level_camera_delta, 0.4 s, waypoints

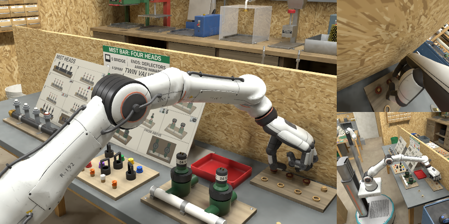R 369 545 941, 5 100 0, 98 -5 -19, 9, tips 24 45 155, 25 89 157, 9 61 105, -14 57 93, -31 55 85. Base. Camera 581, 0 35 94, 100 0 0

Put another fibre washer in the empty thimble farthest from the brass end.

R501518502500500500499i500499500m500500500r500500500l501500499 B500500500
